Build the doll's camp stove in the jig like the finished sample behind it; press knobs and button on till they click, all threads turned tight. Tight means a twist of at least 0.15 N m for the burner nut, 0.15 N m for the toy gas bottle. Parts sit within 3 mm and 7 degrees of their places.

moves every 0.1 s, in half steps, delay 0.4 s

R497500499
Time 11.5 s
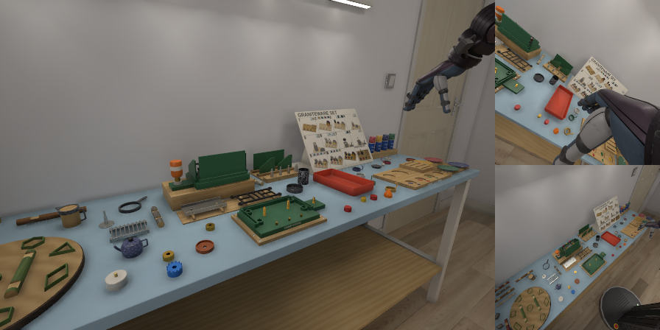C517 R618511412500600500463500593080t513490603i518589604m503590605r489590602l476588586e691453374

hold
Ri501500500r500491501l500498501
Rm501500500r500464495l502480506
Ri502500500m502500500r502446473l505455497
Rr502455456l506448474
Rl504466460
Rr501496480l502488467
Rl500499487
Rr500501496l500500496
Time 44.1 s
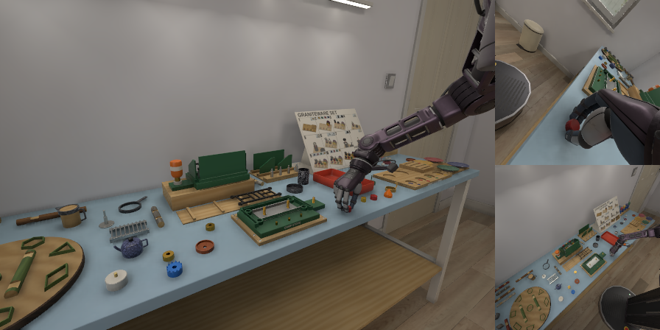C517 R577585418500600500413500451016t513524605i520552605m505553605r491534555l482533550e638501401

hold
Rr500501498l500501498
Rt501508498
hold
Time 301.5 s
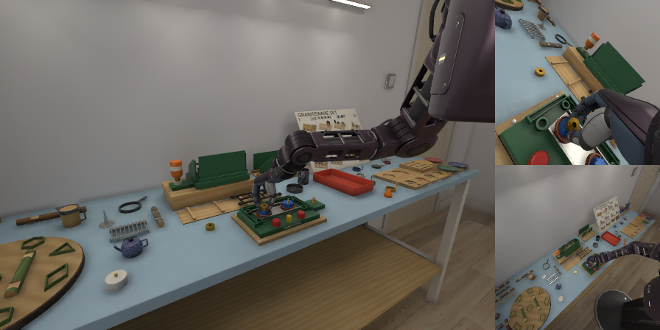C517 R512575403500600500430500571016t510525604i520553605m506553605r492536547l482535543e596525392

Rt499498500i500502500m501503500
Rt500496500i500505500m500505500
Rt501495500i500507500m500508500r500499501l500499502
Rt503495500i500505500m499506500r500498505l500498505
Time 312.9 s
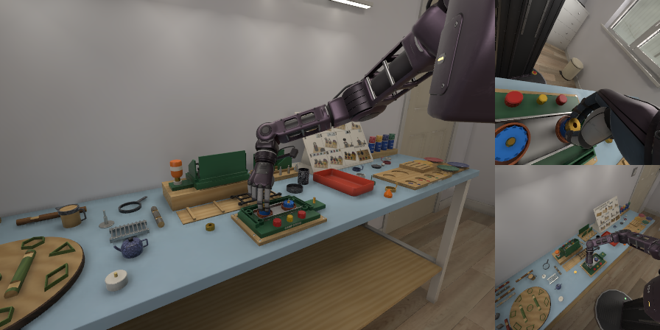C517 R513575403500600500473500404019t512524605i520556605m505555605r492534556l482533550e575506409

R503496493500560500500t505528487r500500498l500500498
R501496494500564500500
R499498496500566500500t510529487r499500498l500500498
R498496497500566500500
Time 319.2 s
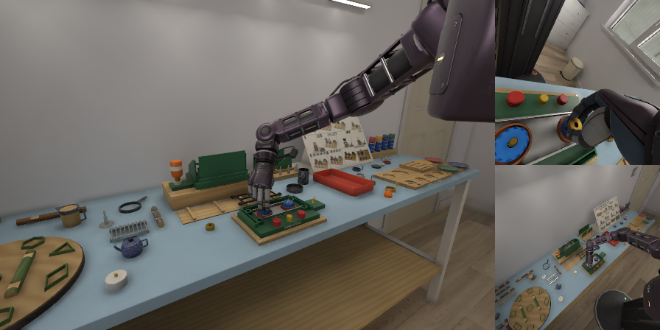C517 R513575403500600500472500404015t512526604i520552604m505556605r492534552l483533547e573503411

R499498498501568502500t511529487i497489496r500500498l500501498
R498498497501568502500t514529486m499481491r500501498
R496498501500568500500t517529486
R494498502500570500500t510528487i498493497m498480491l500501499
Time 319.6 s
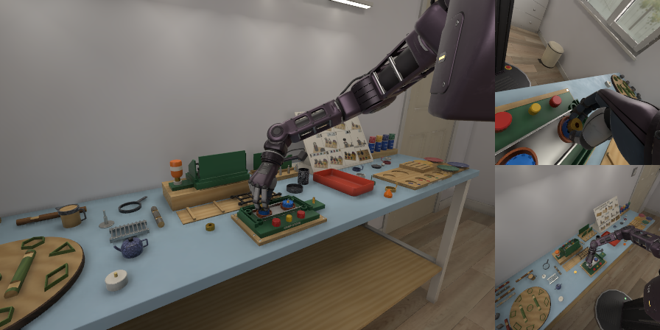C517 R513575402501600500439500421014t506527603i521550604m505556605r492534550l483533545e581501412

R493498505500564500500t504525488i499493497m497478490r500501499
R499500506500544500500t497513494i499491497m498485494e514492503
Rt497512494i499488496m498487494l500501500
Rt498512494i498486495m496488495
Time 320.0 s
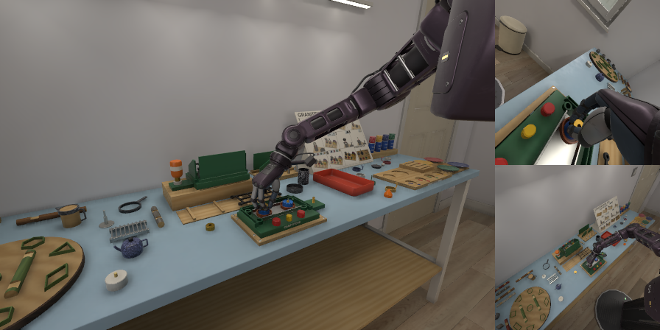C517 R513575401500600500411500454001t518536601i519545603m507556605r492535548l482534544e589498413

R506500508503502498500t498512493m498486494
Rt498512494
R507502510t498509495i497487495m499487494
Rt497505498i497489496m499489495
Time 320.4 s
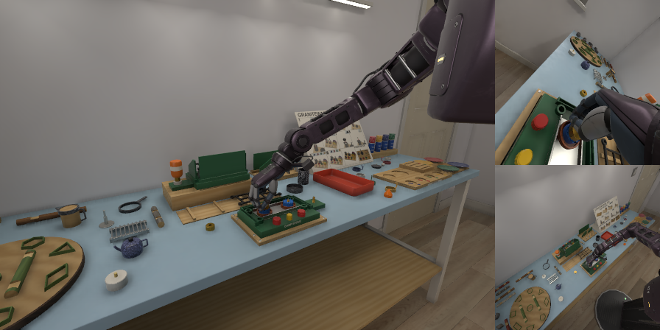C517 R512574400499600499403499477000t518545598i520549605m506550604r492536547l482535543e591497413

R506502505t497499501i498492498m499492497r500501499
R503502493t496497502i499493498m500493498
R502504489t496495502i499494498m499495498r499500500
Rt496488503i500501499m500501499r500499503l501499503
Rt497479504i500509500m500509500r500498507l501497504
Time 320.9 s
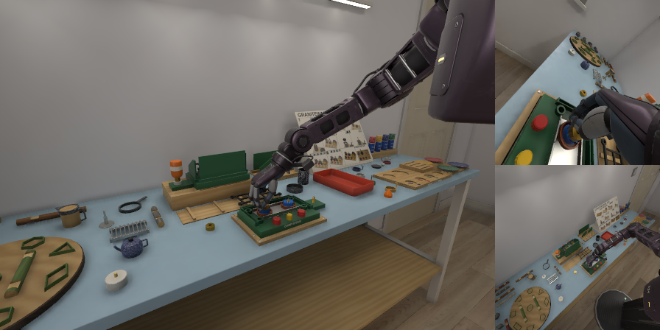C517 R512574400499600499403499478000t518545599i520550605m505550605r492536547l482535543e591497413

Rt497477504i501512500m500511500r500499505l500499504
Rt496477503i500510500m500510500
Rt498488501i500505500m500505500r500500502l500500501
Rt499497500l500500501
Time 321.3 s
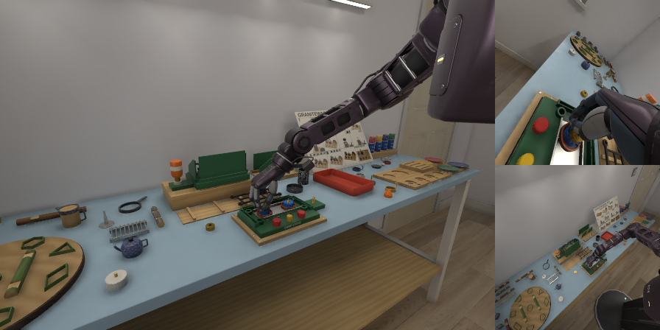C517 R512574399500600499402499478000t516539601i520549605m505550605r492535549l482534544e591498413

Rt500501500l500500501
Rr500500501l500500501
Rr500500501l500500501
hold
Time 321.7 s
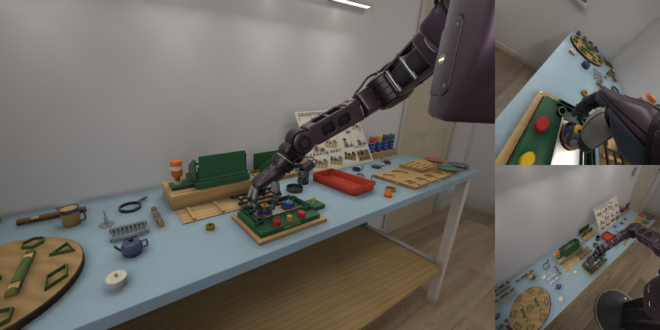C517 R512575399500600500402500478031t512517605i520560605m505560605r492535553l482534547e592498413

Rr500499501l501500501
R500500500500486500500
R501500504500462500500
R500498510500442500500
R500498514500428500500
R500498514500410500500
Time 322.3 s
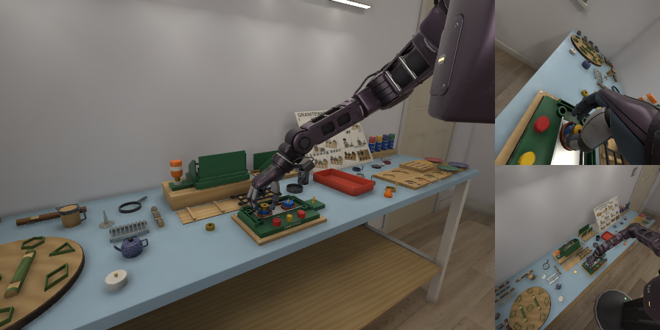C517 R512575399500600500403500476030t512518605i520561605m505561605r492534555l482533549e591498413

R501498512500396500500
R499498506498390501500
R498498501498402501500
R499498498500438500500
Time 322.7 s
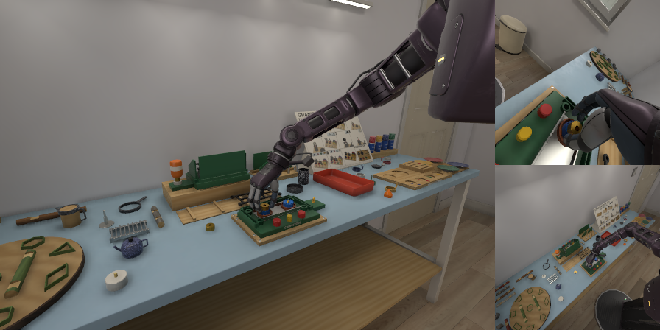C517 R512575402501600500418501443030t512518605i520561605m505561605r492534556l482533550e587497414

R501498497
hold
hold
hold
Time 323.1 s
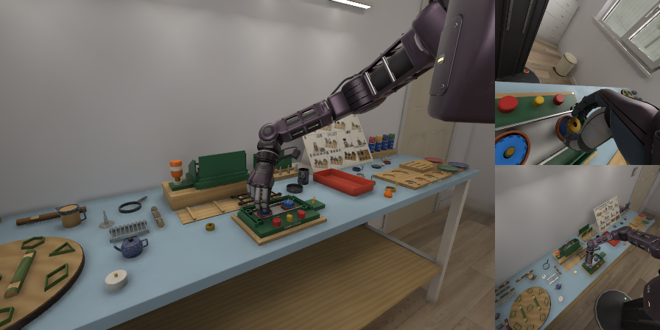C517 R512575403500600499469499405030t512518605i520561605m505561605r492534556l482533550e575501412

hold
Rt500510500i500491500m500491500
R502498496t500512500i500489500m500488500
Rt500507500i500493500m500493500
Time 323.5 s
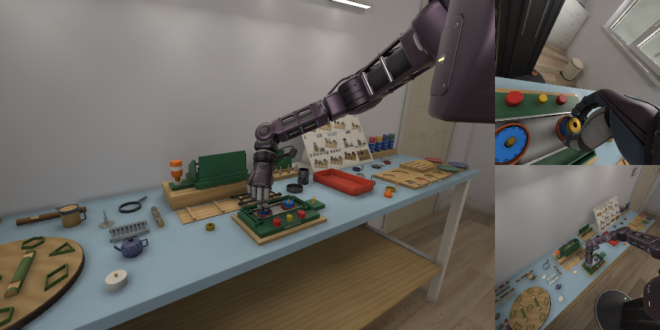C517 R512575403500600500474500404030t512518605i520561605m505561605r492534556l482533550e572501411

Rt501508497i499498499m500497498r500500499
Rt503521492i498493497m499492495r500500498l500500498
R502500499t504531485i498488494m499486492r500500497
Rt504529487i498487495
R502498496500504500500t504529487i498485495m500484493r500500498l500500498
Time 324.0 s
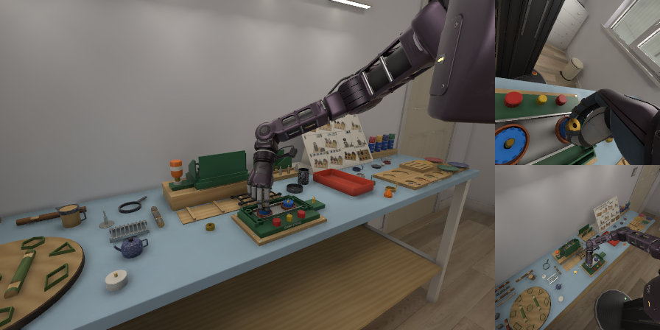C517 R512574403500600500473500404019t512523605i521554606m505555606r492534556l482533550e572501411

R501498494501524502500r500500498
R502498496501546502500r500500498l501500498e542488508
R502498496500562500500
R501498497500566500500t507530486r500500498l500501498
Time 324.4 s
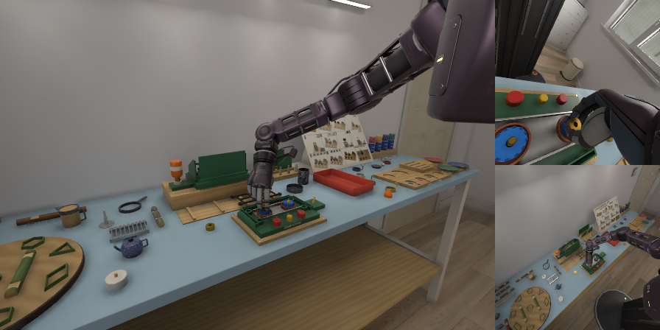C517 R513575403501600500473500404015t512526604i520553605m504555605r492533553l482533547e573501411

R499498496500568500500
R498498497501568502500t512529486i497489495m499483492r500500498l500500498
R498498497500566500500t515529487r500501498l500501498
R499498498500568500500
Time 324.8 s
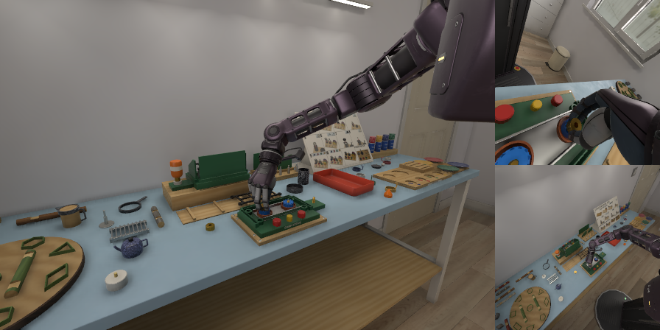C517 R513575403501600500447500415014t507526604i521551605m505555605r492533551l483533546e578500412

R501498497500568500500t518529487i496488496
R499498496500564500500t519529486r499501499
R500496493498544501500t520528486i496485494
Re506496501
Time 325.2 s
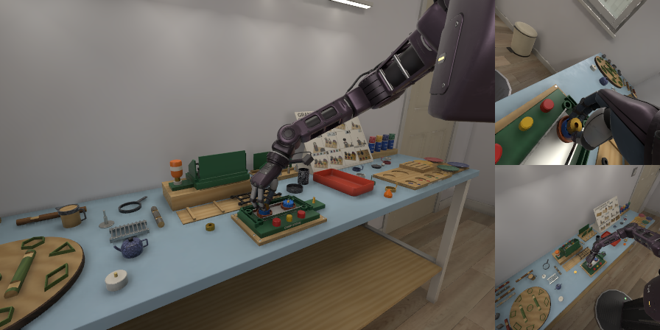C517 R513575402501600500414501449013t503527603i521551604m505555605r492534548l482535543e588497413

Rt519527486i497482492m500490495r500501499
Rt510526488i496486494
hold
R502502496t510523490i496487495m501492496r500501500
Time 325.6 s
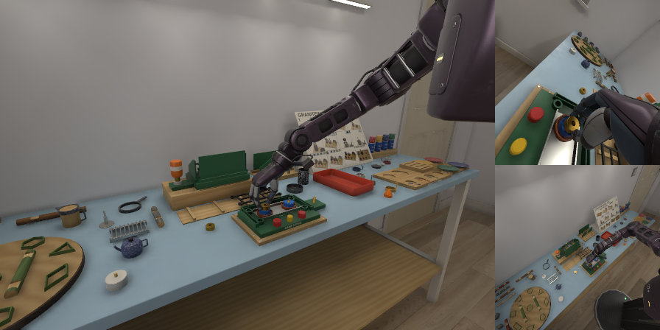C517 R512574403500600500403499477009t505530602i521553605m504550603r491535547l482535543e591495414

R498502508t511518492i498488496m501493497
R498500511t511515494i499490497m501495498r500500501l500500501
R498498508502500499500t509503499i499496498m500502500r500499503l501499503
Rt507489503i499503500m501513504r500498507l501498506
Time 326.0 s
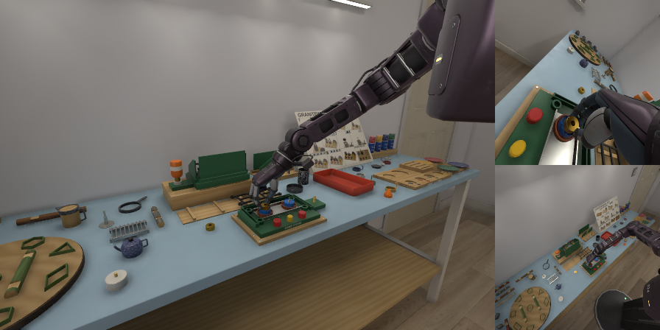C517 R512574403499600500402499478005t503533601i520553605m504549603r492536547l482535543e591495414

Rt506484503i499506500m501515504r500499505l500499504
Rt506483503i500506501
Rt504487501r500500502l500500501
Rt501496501l500500501
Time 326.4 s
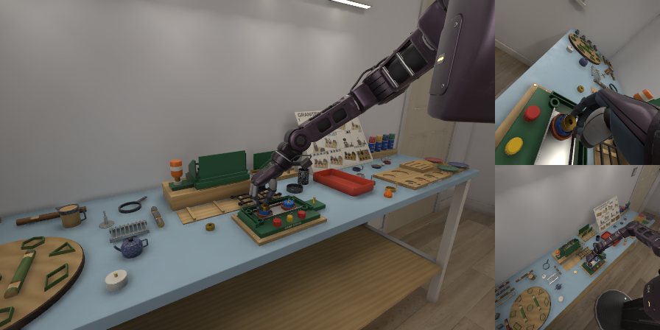C517 R512575405500600500402500478005t507533601i520555605m505547602r492535549l482534544e590495414

Rt499501500
Rr500500501l500500501
Rr500500501
hold
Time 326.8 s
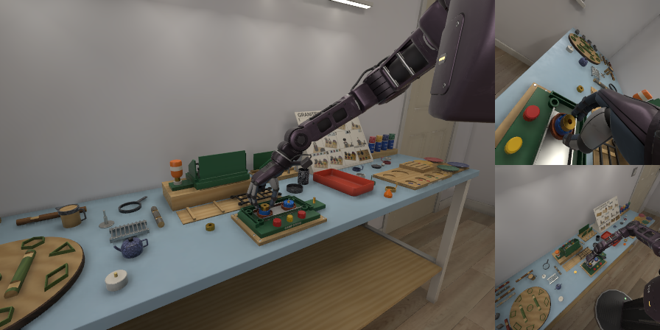C517 R512574405500600500402500478032t514516604i520561606m506560605r492534554l482534548e590495414

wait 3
R496488498
R491476497500496500500t500497500i500503500m500503500
R468466493500488500500
R442466489500476500500
R409476484500464500500t500499500
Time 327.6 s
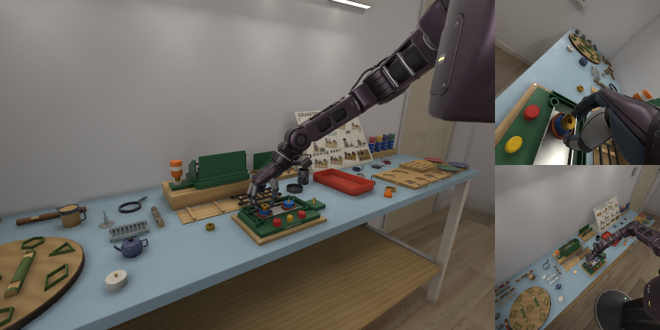C517 R512575405500600500402500478030t512518604i520561606m506561605r492534555l482533549e590495414

R391488482502456499500
R377496480500452500500
R377502480500452500500
R390514481501456502500
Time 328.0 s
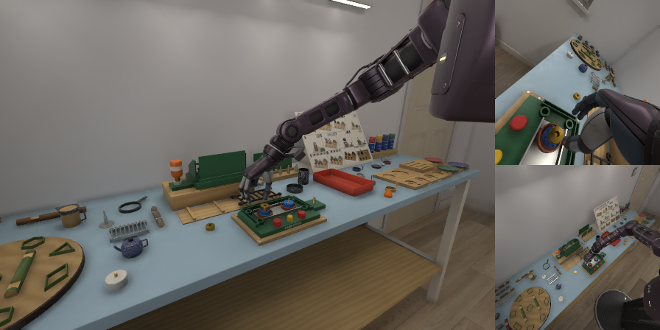C517 R505569404500600500405500468036t512515604i520564606m506563605r492534555l482533549e586494415

R410528481501462502500
R443532488501476502500
R471530493501488502500
R492518498503496501500
